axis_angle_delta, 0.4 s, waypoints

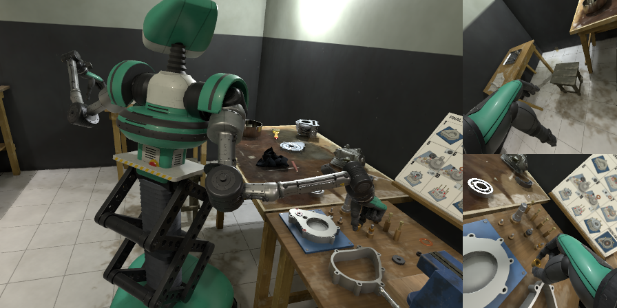R 107 -658 73, 0 -2 -100, 91 -41 1, 6, tips 14 32 125, 16 61 125, 6 45 63, -10 43 56, -22 42 51. L 242 677 227, 0 0 -100, -100 0 0, 96, tips 15 12 123, 21 -106 124, 4 -106 125, -13 -107 122, -28 -104 102. Base. Camera -710 -660 581, 81 44 -39, 50 -86 6

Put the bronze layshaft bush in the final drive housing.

right position: -0.7 11.2 0.0; rotation: 0.16 -0.10 0.98 7.4; gripper: 0.0; thumb: 0.2 1.2 -0.4; index: 0.2 -1.2 -0.3; middle: 0.0 0.0 0.0; ring: 0.0 0.0 0.0; little: 0.0 0.0 0.0
left position: -0.1 -0.1 0.0; rotation: -0.03 0.98 -0.20 0.2
base: 0.0 0.0 0.0
